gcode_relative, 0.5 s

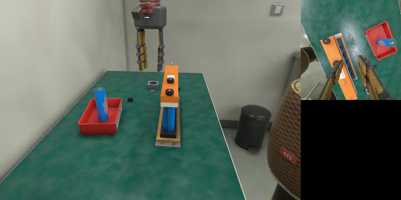R 576 -275 242, -1 1 -100, 81 -59 -1, 47. Base. Camera 725 379 444, -19 -87 -45, -98 22 -1

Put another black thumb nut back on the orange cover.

G91 G1 X27.9 Y-108.5 Z-25.5 A0.1 B0.0 C31.0 S47.2
